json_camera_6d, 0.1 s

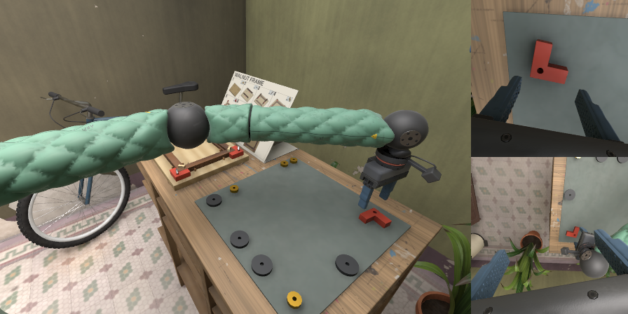R 321 -110 222, 3 84 54, -77 -33 55, 110. L 377 114 619, 2 84 54, -92 24 -32, 70. Base. Camera 519, -3 -84 -54
{"right": {"position": [0.321, -0.110, 0.222], "rotation": [-0.637, 0.432, -0.638, -0.770, -0.330, 0.546], "gripper": 0.110}, "left": {"position": [0.377, 0.114, 0.619], "rotation": [0.399, 0.490, -0.775, -0.917, 0.235, -0.323], "gripper": 0.070}, "base": [0.000, 0.000, 0.000]}

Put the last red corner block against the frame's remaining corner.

{"right": {"position": [0.320, -0.111, 0.223], "rotation": [-0.637, 0.432, -0.639, -0.771, -0.328, 0.546], "gripper": 0.110}, "left": {"position": [0.381, 0.120, 0.621], "rotation": [0.395, 0.491, -0.777, -0.918, 0.237, -0.317], "gripper": 0.070}, "base": [0.000, 0.000, -0.001]}
